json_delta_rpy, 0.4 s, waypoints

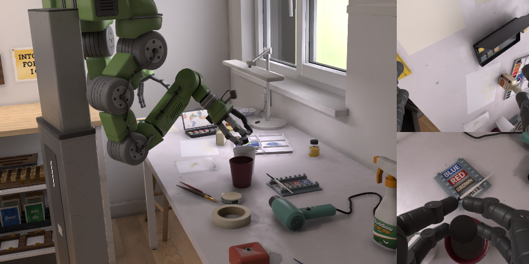R 391 -270 177, 52 -48 -71, -76 -65 -11, 3, tips 18 -12 141, 18 7 140, -18 22 146, -18 -22 146. L 448 512 174, 30 -40 -87, 75 -47 48, 126, tips 18 74 147, 18 -74 147, -18 -74 147, -18 74 147. Base. Camera -527 -1574 649, 48 84 -27, 86 -51 -5

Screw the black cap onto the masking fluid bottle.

{"right": {"position": {"x": -0.2, "y": 0.0, "z": 0.1}, "grip": 0.00, "thumb": {"thumb_x": 0.0, "thumb_y": 10.4, "thumb_z": -3.9}, "index": {"index_x": 0.0, "index_y": -13.5, "index_z": -6.4}, "middle": {"middle_x": 0.0, "middle_y": -34.4, "middle_z": -16.4}, "ring": {"ring_x": 0.0, "ring_y": 34.5, "ring_z": -16.4}}, "left": {"position": {"x": -0.2, "y": 0.0, "z": 0.2}}, "base": {"forward": -0.2, "left": -0.2, "turn_left": 0.0}}
